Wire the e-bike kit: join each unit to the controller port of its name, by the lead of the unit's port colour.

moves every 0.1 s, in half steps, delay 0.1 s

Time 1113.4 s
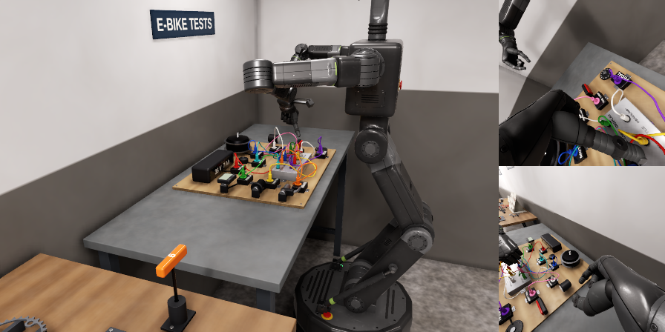C520 R547574743509582443401500484013t515528624i515566625m506543574r490540566l479539559e637536745 L541609654487598513453505412053t578527597i520459564m505459564r490463559l479463554e506535559

L494504498500540500500
L492506497500540500500
L494508498499540497500
L495510497499542497500
L495512497500542500500
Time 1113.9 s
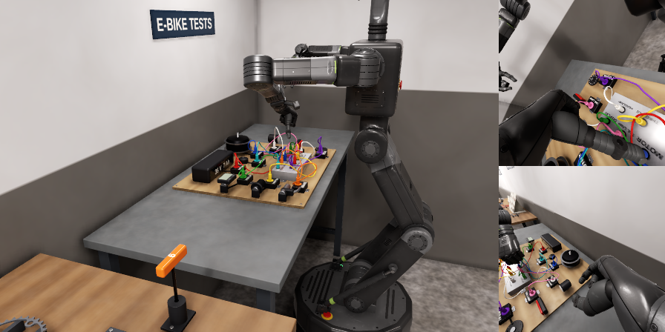C520 R547574743509582443401500484013t515528624i515566625m506543574r490540566l479539559e637536745 L539611654493598516427506432053t578527597i520459564m505459564r490463559l479463554e506538561

L495516497500542500500
L496518500500540500500
L497520501500534500500e504530524
L497518498500526500500e503518521
L499510497500514500500
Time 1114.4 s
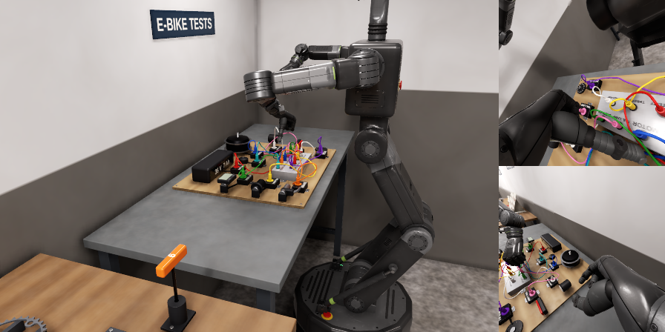C520 R547574743509582443401500484013t515528624i515566625m506543574r490540566l479539559e637536745 L538615654498598518410506457053t578527597i520459564m506459564r490463559l479463554e507547565

hold
hold
hold
hold
Lt481503510
Lt480504510
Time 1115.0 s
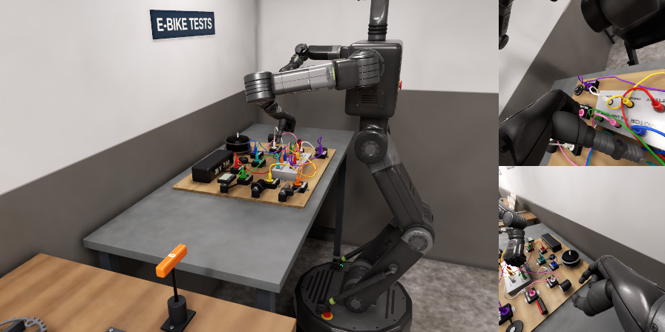C520 R547574743509582443401500484013t515528624i515566625m506543574r490540566l479539559e637536745 L538616654498598518409506459054t574528599i520459564m506459564r490463559l479463554e507547565

Lt480503509
Lt482502506
Lt484501505
Lt485500504
hold
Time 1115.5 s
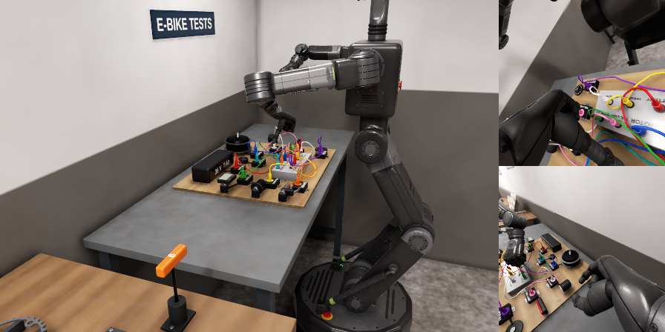C520 R547574743509582443401500484013t515528624i515566625m506543574r490540566l479539559e637536745 L538616654498598518409506459057t543531612i520459564m505459564r490463559l479463554e507547565

hold
hold
L499512497
L501524498
L502532497
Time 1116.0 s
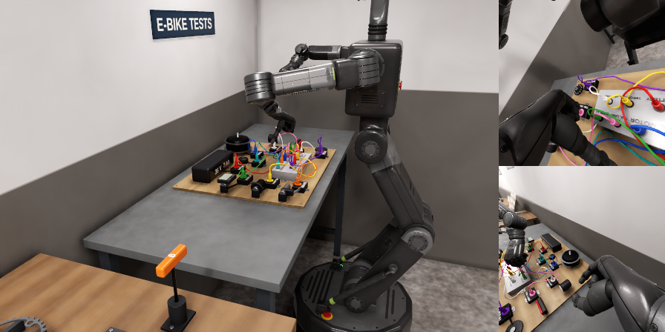C520 R547574743509582443401500484013t515528624i515566625m506543574r490540566l479539559e637536745 L538618654498598518409506459057t538531612i520459564m505459564r490463559l479463554e508549565

L502530497
L502530497
L504530498
L501518498
L502508497
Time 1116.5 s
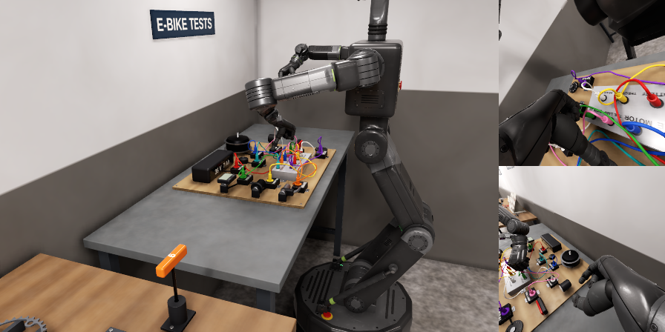C520 R547574743509582443401500484013t515528624i515566625m506543574r490540566l479539559e637536745 L538625654499598518409506459057t538531612i520459564m506459564r490463559l479463554e509554566

hold
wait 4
L501500498
L503504499
L503506499
L503508499
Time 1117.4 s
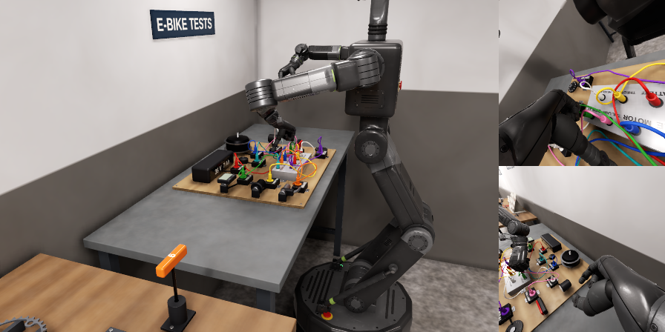C520 R547574743509582443401500484013t515528624i515566625m506543574r490540566l479539559e637536745 L538626655498598518409506459057t538531612i520459564m506459564r490463559l479463554e509554566

L503508499
L506510499
L504508498
L502506497
L501502498
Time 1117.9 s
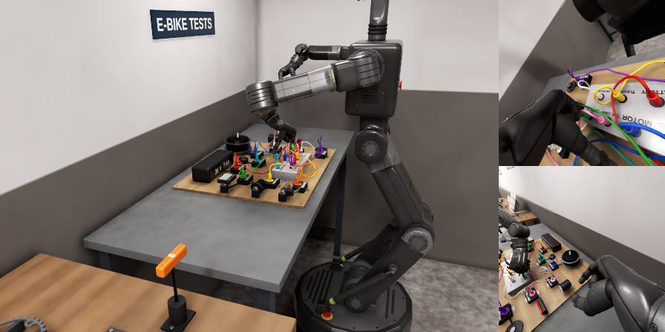C520 R547574743509582443401500484013t515528624i515566625m506543574r490540566l479539559e637536745 L539628655498598518409506459057t538531612i520459564m506459564r490463559l479463554e509556567

L501502498
L501502498e500498504
L501504498e500496504
L501502498
L501502498
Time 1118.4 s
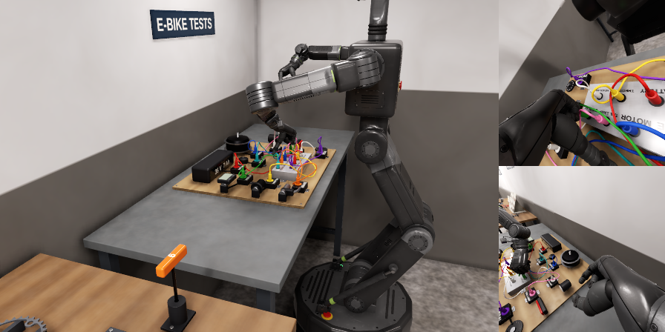C520 R547574743509582443401500484013t515528624i515566625m506543574r490540566l479539559e637536745 L539630655498598518409506459057t538531612i520459564m506459564r490463559l479463554e509556567

L502504497
L502504497
L502504497
hold
hold
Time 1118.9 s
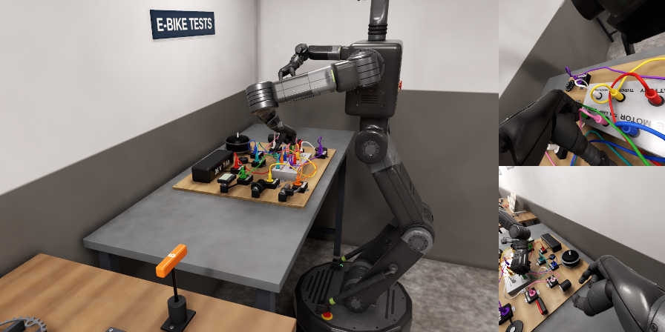C520 R547574743509582443401500484013t515528624i515566625m506543574r490540566l479539559e637536745 L539630655499598518409506459057t538531612i520459564m506459564r490463559l479463554e510556567

L501498498
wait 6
L501502498
L501504498
L502506497
L502506497
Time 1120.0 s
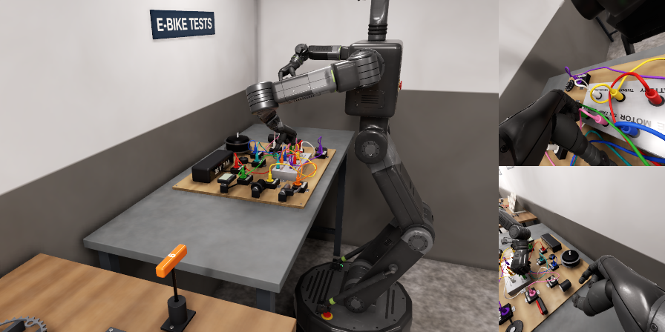C520 R547574743509582443401500484013t515528624i515566625m506543574r490540566l479539559e637536745 L539631655499598518409506459057t538531612i520459564m506459564r490463559l479463554e510557568

L502506497
L501506498
Li501499500
hold
Li501499500m500501500
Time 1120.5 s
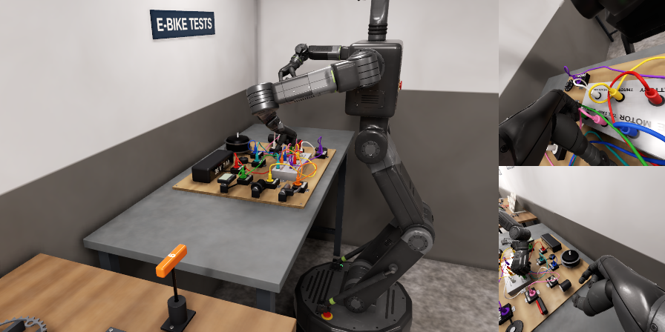C520 R547574743509582443401500484013t515528624i515566625m506543574r490540566l479539559e637536745 L539632655499598518409506459057t538531612i521458563m506459564r490463559l479463554e510557568

Li501499500m500501501
hold
Li500500501
Li499501501m499500500
Li498502501m499500499
Li498502501m499499499
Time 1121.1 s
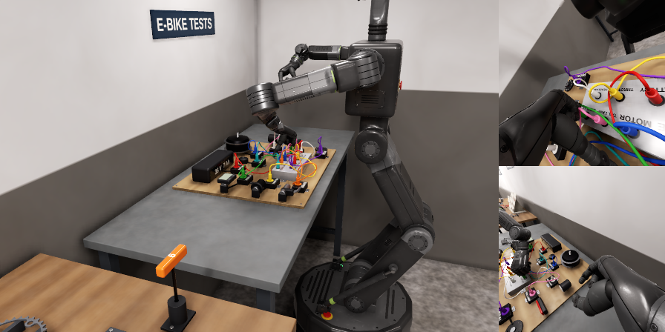C520 R547574743509582443401500484013t515528624i515566625m506543574r490540566l479539559e637536745 L539632655499598518409506459057t538531612i520458564m505460564r490463559l479463554e510557568

L500504496m499499498
L500508496i500500499m500499498
L500512496i502498499m501500499
L501514498i503497499m502501500
L501514498i503497499m502501503
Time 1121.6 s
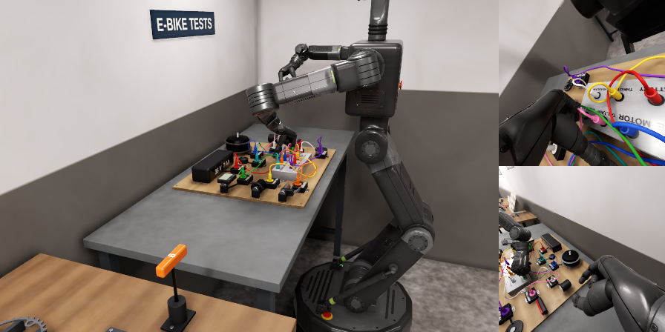C520 R547574743509582443401500484013t515528624i515566625m506543574r490540566l479539559e637536745 L539633655499598518409506459057t538531612i521458563m506459562r490463559l479463554e510558568

L501514498i502498500m502501504
L500512496i500500501m500501505
L500510496i498502502m498500503
Lm497499500
Li497503501m497498496
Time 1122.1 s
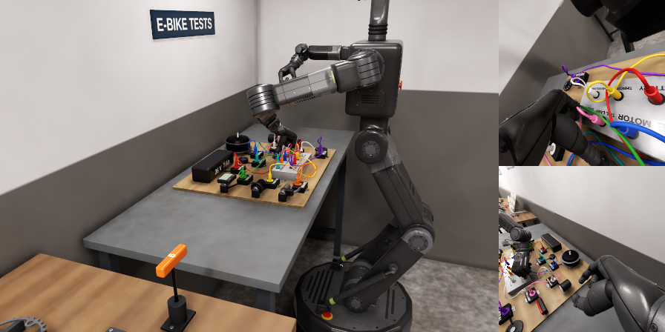C520 R547574743509582443401499484013t515528624i515566625m506543574r490540566l479539559e637536745 L539634655499598518409506459057t538531612i521458564m506460567r490463559l479463554e510559568

Li497503500m497499495
Li498502500m498499494
Li501500499m500500495
Li503498500m502502496
Li503496501m503504499
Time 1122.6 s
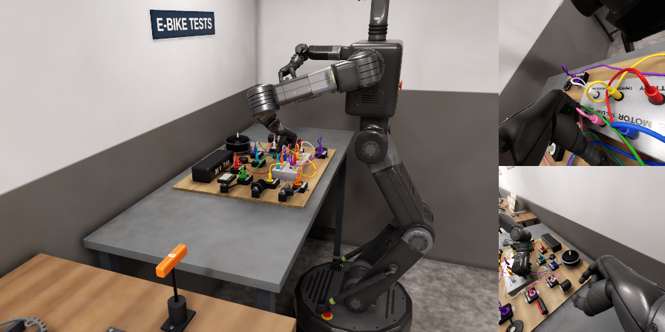C520 R547574743509582443401499484013t515528624i515566625m506543574r490540566l479539559e637536745 L540634655499598518409506459057t538531612i519460563m505458561r490463559l479463554e510559568

Li503495502m503503501
Lm502502503
Li502497503m500501505
Li500501503m498499506
Li499503502m497497504
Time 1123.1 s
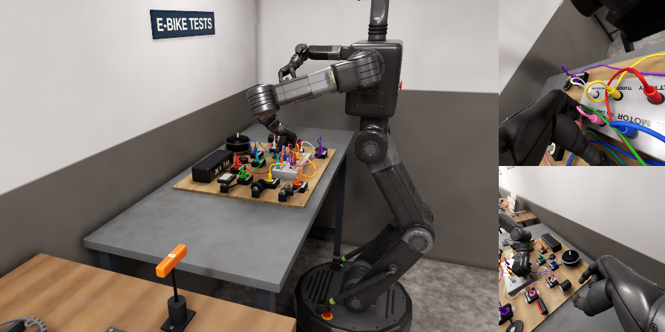C520 R547574743509582443401499484013t515528624i515566625m506543574r490540566l479539559e637536745 L539634655499598518409506459058t538531612i522455565m507462566r490463559l479463554e510559568

Li497504499m497495501
Li497504498m497497499
Li497503497m498498497
Li499503496m500500495
Lm502501495
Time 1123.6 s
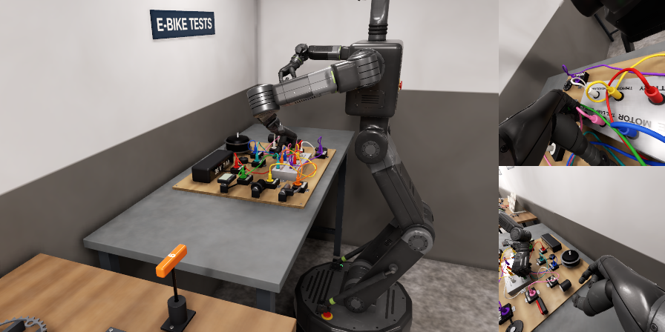C520 R547574743509582443401499484013t515528624i515566625m506543574r490540566l479539559e637536745 L540634655499598518409506459057t538531612i518460564m504458564r490463559l479463554e510559568

Li501501497m503503496
Lm503504499
Lm503503501
Lm501502504
Lm499500506
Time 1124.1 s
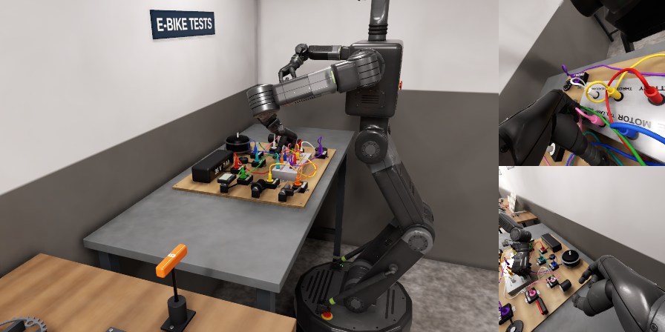C520 R547574743509582443401499484013t515528624i515566625m506543574r490540566l479539559e637536745 L540634655499598518409506459055t538531612i519461562m508462562r490463559l479463554e510559568

L498510496m497499506
L499512494m497497504
L500514493m498496502
L500516493m499498501
L501518491
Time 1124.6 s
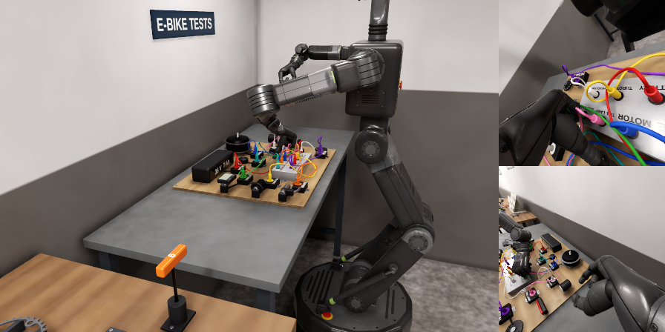C520 R547574743509582443401499484013t515528624i515566625m506543574r490540566l479539559e637536745 L539634655499598518409507459056t538531612i519460562m505459565r490463559l479463554e510559568

L499520490
Lm500499502
hold
Lm500500501
hold
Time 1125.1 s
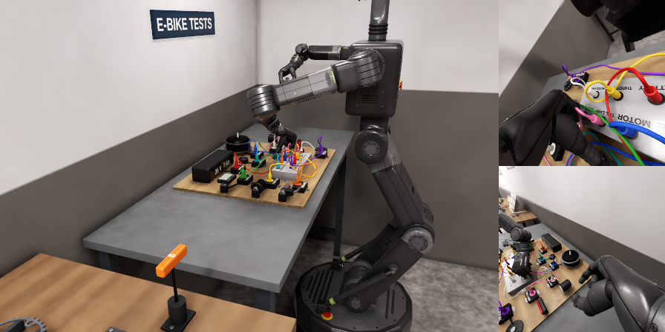C520 R547574743509582443401499484013t515528624i515566625m506543574r490540566l479539559e637536745 L540634655499598519409507459056t538531612i519461561m505459565r490463559l479463554e510559568

hold
L500522493
hold
L499524490
L499526490
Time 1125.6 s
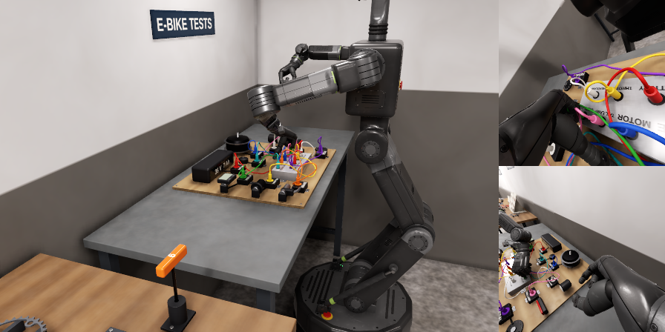C520 R547574743509582443401499484013t515528624i515566625m506543574r490540566l479539559e637536745 L540634655499598519409507459056t538531612i519461561m505459565r490463559l479463554e511560568

L499528490
L499530490
hold
Lm500500501
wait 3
L499532490
hold
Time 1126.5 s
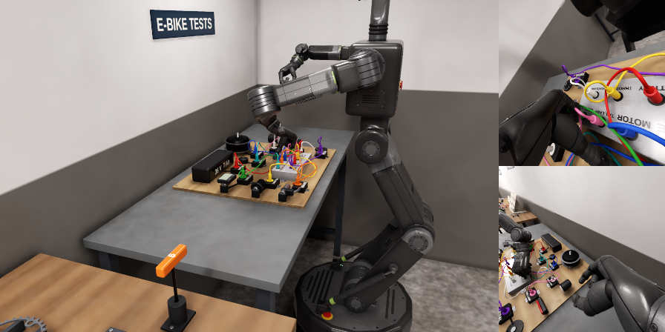C520 R547574743509582443401499484013t515528624i515566625m506543574r490540566l479539559e637536745 L540634655500598519409508459056t538531612i519461560m505459564r490463559l479463554e511560567

L499532490
L498530489m500500501
hold
hold
L496530488
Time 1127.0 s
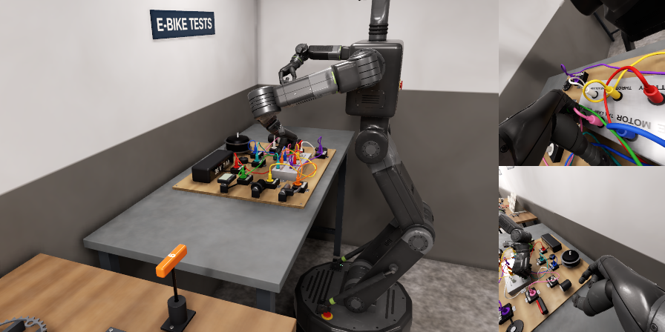C520 R547574743509582443401499484013t515528624i515566625m506543574r490540566l479539559e637536745 L540635655499598519409507459056t538531612i519461560m506459564r490463559l479463554e511561568

Lm500500501
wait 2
L496522488
L495516490
L497510491
L495502492
L497496493e497488505
L499490494m500500499
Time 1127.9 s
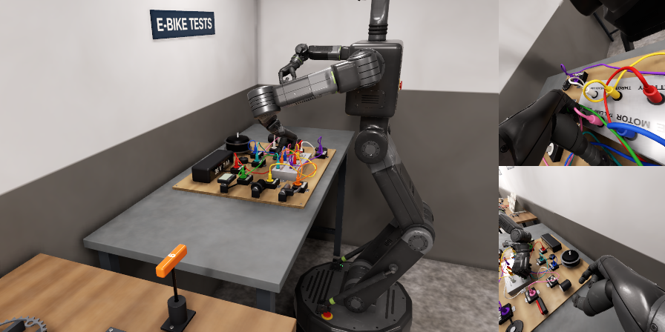C520 R547574743509582443401500484013t515528624i515566625m506543574r490540566l479539559e637536745 L540635655499598518409506459056t538531612i519460561m506459565r490463559l479463554e511560568

hold
L499492497m500500499
hold
hold
L500490496
L500486496
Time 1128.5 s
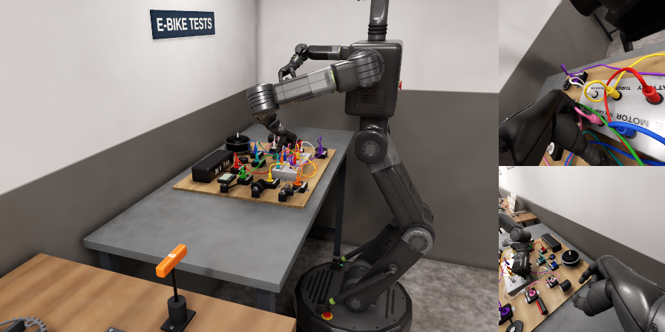C520 R547574743509582443401499484013t515528624i515566625m506543574r490540566l479539559e637536745 L539634655498598517409505459056t538531612i519461561m506459565r490463559l479463554e510558568

L501482498
L501480498
L502470497m500500501
L502456497
L501448498
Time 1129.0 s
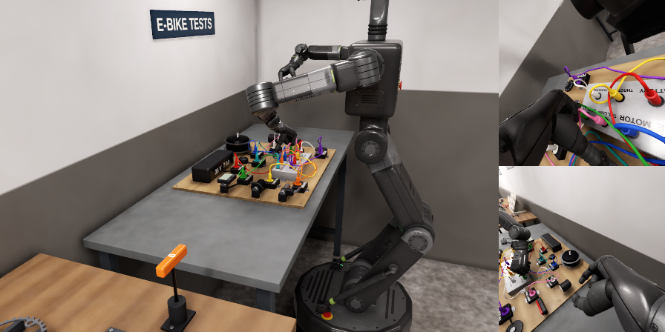C520 R547574743509582443401500484013t515528624i515566625m506543574r490540566l479539559e637536745 L539629655498598518409506459056t538531612i519461561m506459565r490463559l479463554e509555567

L501450498e492468497
L499466497
hold
hold
hold
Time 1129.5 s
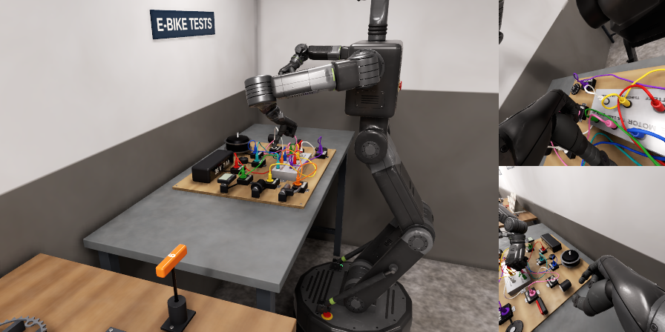C520 R547574743509582443401500484013t515528624i515566625m506543574r490540566l479539559e637536745 L539621655498598518409506459056t538531612i519461561m506459566r490463559l479463554e508551566

L503474499498496499500t483486509i500505512m500498509r500497507l500498505
L501444498497492498500t477473512i502498544
L499412494497488498500t480472510i496464562l500499504e491444487
L494398487493482496500t491482504i494458548e491428480
L476392463489470495500t498487501
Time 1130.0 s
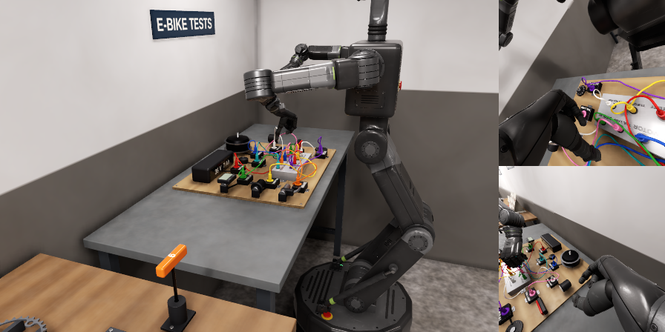C520 R547574743509582443401499484013t515528624i515566625m506543574r490540566l479539559e637536745 L539607654499599515413506452041t515503625i516436623m506457575r491460566l479461559e507541564

L459396438485458490500t500490500
L443408415483448486500t500492500
L436422404482444484500t500494500i500499500e517442392
L430440395480444483500t500495500e525452390
L429452392483444482500t500493500e533472390
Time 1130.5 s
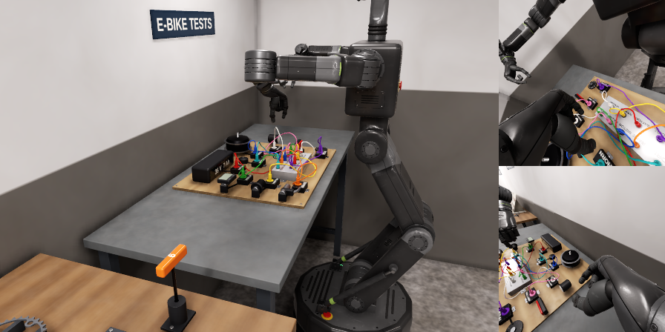C520 R547574743509582443401500484013t515528624i515566625m506543574r490540566l479539559e637536745 L526587634506600501440505420034t515490625i515425626m506457575r490460566l479461560e509526540

L426464390485446479500t500491500e539490392
L422472385488444478500t500496500i500507499m500500499e545496396
L419480381491444477500i499500500e551500402
L420482380492444478500t500496499i500502499
L421484378494446477500t500498499i500497500m500500501
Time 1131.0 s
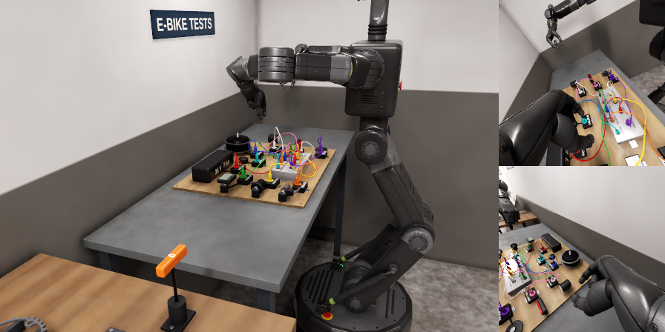C520 R547574743509582443401500484013t515528624i515566625m506543574r490540566l479539559e637536745 L507580607525597500484504401026t515483625i515427625m506457574r490460566l479461560e521525514

L420484380496446476500i500498500
L420486380499446476500e551512440
L420486377501444477500e548512448
L421486378504444476500e545508455
L424486377505444477500
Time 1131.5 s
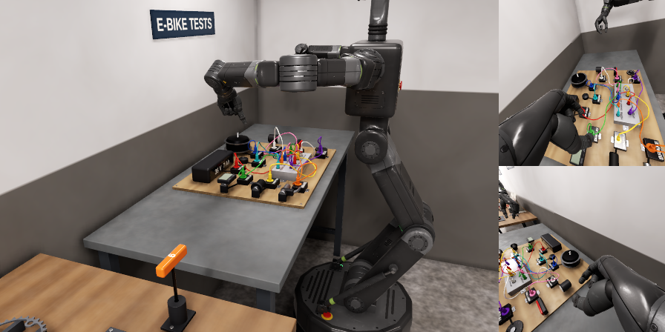C520 R547574743509582443401499484013t515528624i515566625m506543574r490540566l479539559e637536745 L488576578541590515531502405026t515482624i515425625m506457575r490460566l479461560e533529499

L429488388506450480500
L440490402506458483500
L453492425506466487500
L466492445505476492500
L482494472503486495500
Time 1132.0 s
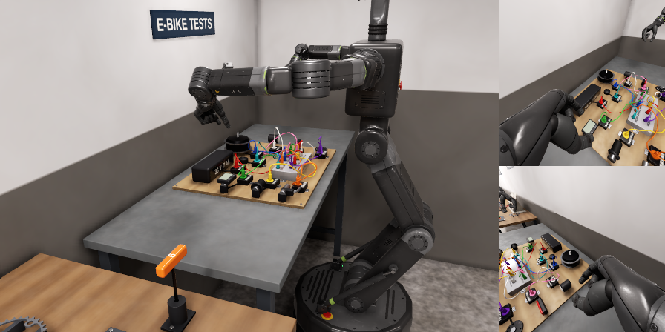C520 R547574743509582443401500484013t515528624i515566625m506543574r490540566l479539559e637536745 L475574557545582535561500421026t515482624i515425625m506457575r490460566l479461560e539531495

L493496488
hold
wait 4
L502500501
hold
hold
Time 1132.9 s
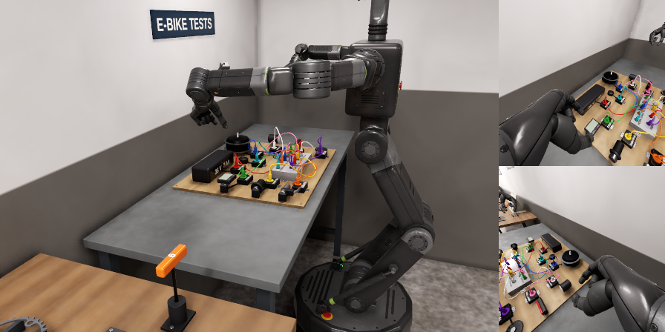C520 R547574743509582443401500484013t515528624i515566625m506543574r490540566l479539559e637536745 L474574556545582536563500422026t515482624i515425625m506457575r490460566l479461560e539531495

L502498501
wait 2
R502504475502498501500i500499500
R502512449504496500500t500507499i500494499m500500499r500500499l500500499
R503520418507494500500t500501500i500499500m500500501r500499500l500499500
R502522401509494501500t500503499i500496499m500501500r500500499
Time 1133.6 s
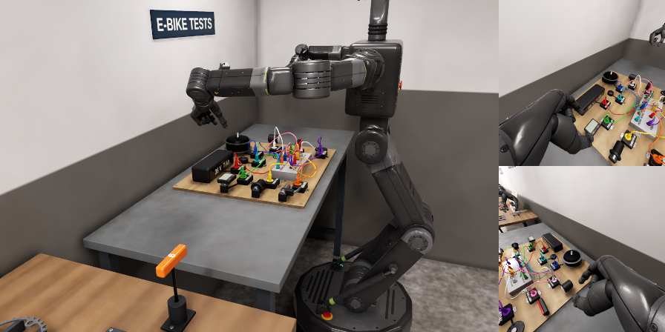C520 R547575737509583445402500483008t515531623i515563625m506543574r490540566l479539559e640536745 L474574557545582536563500422026t515482624i515425625m506457575r491460566l479461560e539531495

R504528383511494502500t501513496i502486496m500500498r500500498l500500498
R503530373511492505500t500501500i500499500m499500500r500501500l500501500
R503532366511490505500t501509498i501492498m500500499r500500499l501501499
R503532369511492502500t499492503i498509503m500500502r500500502l501500501
R503534366511492502500m500500501r500500501
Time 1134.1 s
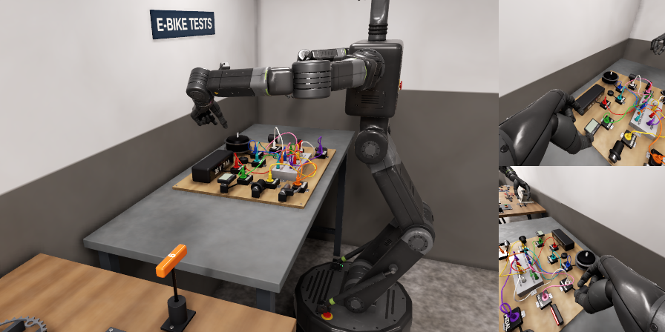C520 R547583708511588454403500476000t516538622i516556623m506544573r490540565l479539558e642537745 L474574556545582536563500422026t515482624i515425625m506457575r490460566l479461560e539531495

R503534366511492502500e462504507
R504534365511490505500e446504506
R503532369511490505500i500501500e428506504
R503534366511490505500
R502538371509492504500
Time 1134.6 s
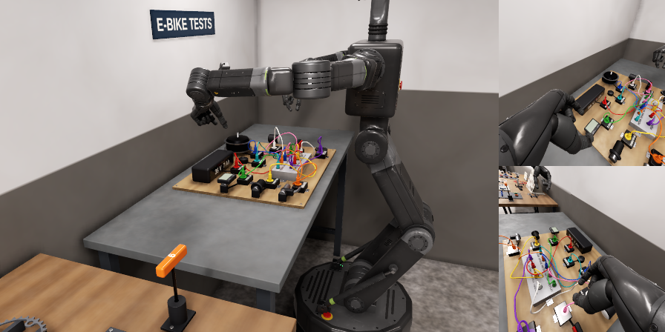C520 R548592676512592463405500468009t515530624i515563626m506544574r490540566l479539559e627539746 L474574556545582536563500422026t515482624i515425625m506457575r490460566l479461560e539531495

R502542371511492505500
R504548376511492505500
R502550390511492505500
R501552406508494505500
R503558418508494505500
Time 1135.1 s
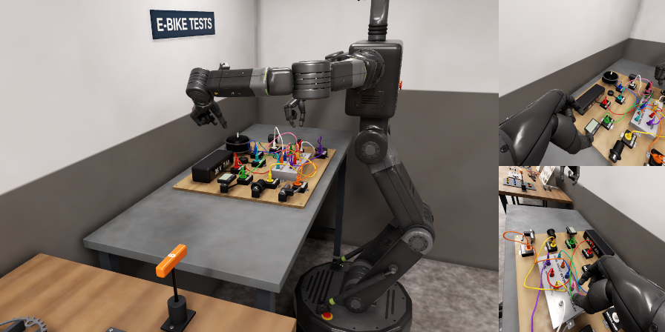C520 R548603647512596473408501461009t515530624i515563626m506544574r490540566l479539559e599551739 L474574556545582536563500422026t515482624i515425625m506457575r490460566l479461560e539531495

R503562428508494505500e426562448
R503558454507496504500
R502548482503498502500
R502542501
R502538504
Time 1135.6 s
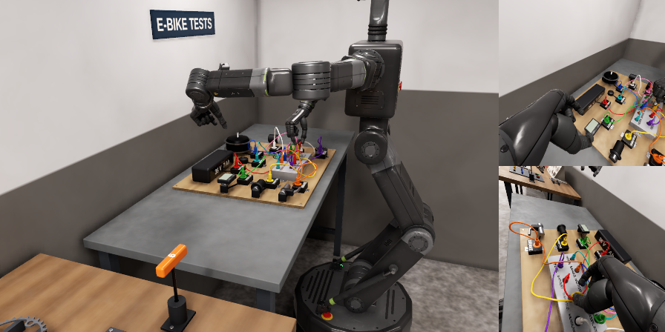C520 R548617634510597478409500458009t515530624i515563626m506544574r490540566l479539559e590562731 L474574556545582536563500422026t515482624i515425625m506457575r490460566l479461560e539532495

R503534502
R502526501
R502514501
hold
hold
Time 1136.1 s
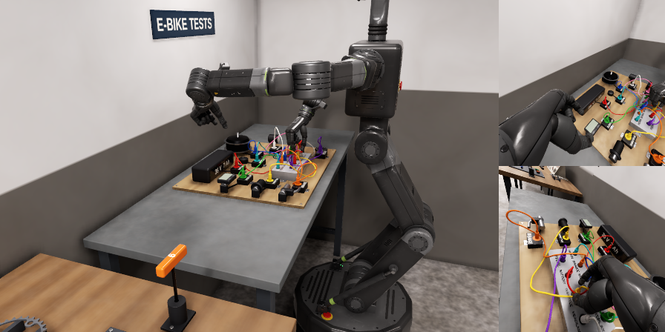C520 R549623635510597478409500458009t515530624i515563626m506544574r490540566l479539559e592566730 L474574556545582536563500422026t515482624i515425625m506457575r490460566l479461560e539532495

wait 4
R501500506
hold
hold
hold
R501502503t500503500i500497500
R501504503t500506500i500495500
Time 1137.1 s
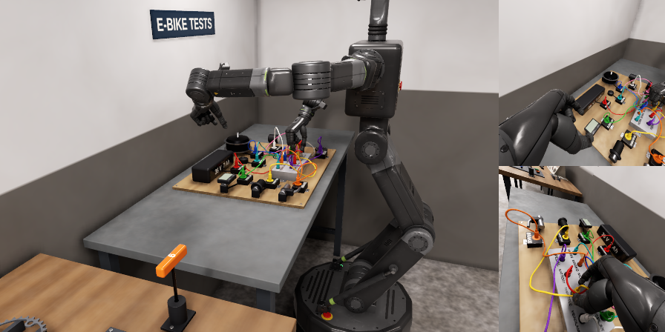C520 R549624635510597478409500458009t515530624i515563626m506544574r490540566l479539559e592565731 L474574556545582536563500422026t515482624i515425625m506457575r490460566l479461560e539532495

Ri500495500
Rt500505500i501495500
Rt501503499i501496499
Rt501508497i502491497m500500498r500500498l500500499
Rt501513496i502486495m500500497r500500497l500500497
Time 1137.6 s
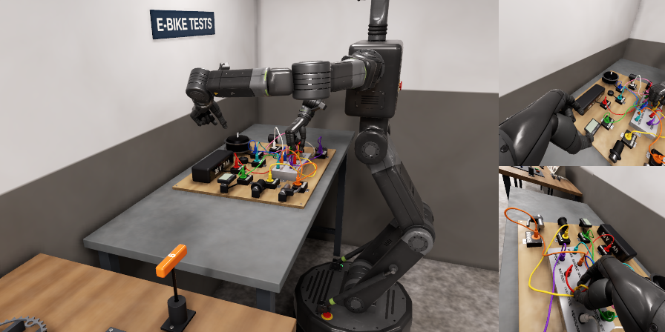C520 R548624635510597478409500458000t515537624i516557625m506544574r490540566l479539559e592566731 L474574556545582536563500422026t515482624i515425625m506457575r490460566l479461560e539532495

R502498501t501513496i502486495m500500497
Rm500500497r500500497l501500497
Rm500500497r500500497
R502502501m500500497l501501498
R502506501t501510497i502488496m500500497r500500497l500500498
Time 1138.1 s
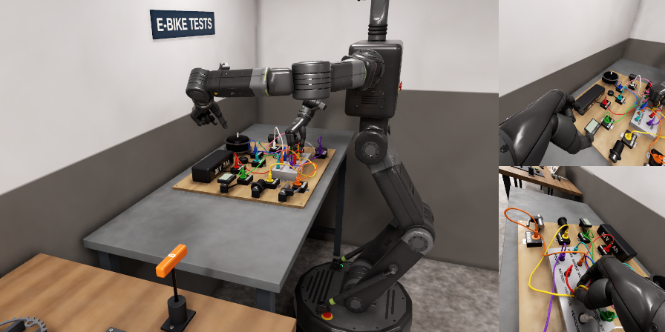C520 R548624635510597478409500458000t515539624i516555625m506544569r490540561l479539555e592566731 L474574556545582536563500422026t515482624i515425625m506457575r490460566l479461560e539532495

R503508502t501509497i502490496m500500497l500500498
Rm500500497r500501497l500500498
Rt500508498i501492497m500500497l500501498
R502506504m500500497
Rt500510496i501489496m500501498r499501499l500501499
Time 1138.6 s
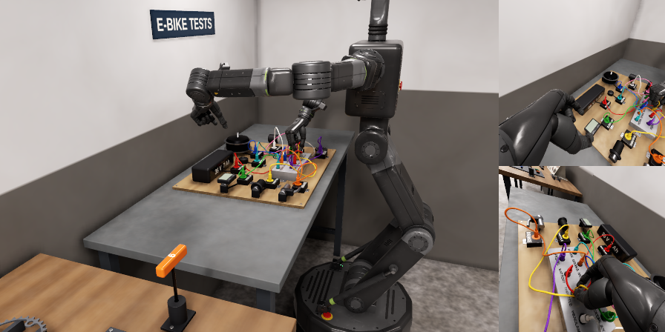C520 R548625635510597478409500458000t516539624i516555625m506544565r490541558l479540552e592566731 L474574556545582536563500422026t515482624i515425625m506457575r490460566l479461560e539532495

Rt501510496m500501498l500501499
Rt501509497i502490497r500501499
Rt501510497r500501499
R502510504t501512496i502488495
R502514504t501511497i502489496r500501499
